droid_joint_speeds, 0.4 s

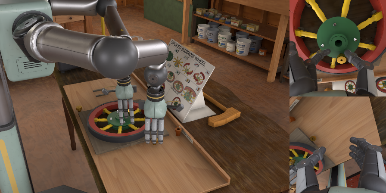R joints 113 70 -127 123 -73 -2 -100, 405 -362 929, 1 0 -100, -49 -87 0, 64, tips 0 -42 145, 23 40 146, 0 40 146, -23 40 147. L joints 87 0 -111 98 -69 -7 81, 400 -54 839, 0 0 -100, 27 96 0, 37, tips 0 27 145, 23 -102 129, 0 -27 146, -23 -100 131. Torso joints 770. Base. Camera 20 -1168 1587, 34 80 -49, 92 -40 0

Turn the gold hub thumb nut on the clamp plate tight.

[0.00, -0.01, 0.00, 0.01, -0.01, 0.00, 0.02, 0.49, 0.000, 0.000, 0.000, 0.000, 0.000, 0.000, 0.000, 0.000, 0.000, 0.000, 0.000, 0.000, 0.03, 0.15, -0.02, -0.19, 0.04, 0.09, -0.33, 0.72, 0.000, 0.000, 0.000, 0.000, 0.000, 0.000, 0.000, 0.000, 0.000, 0.000, 0.000, 0.000, 0.000, -0.001, 0.001, 0.001]
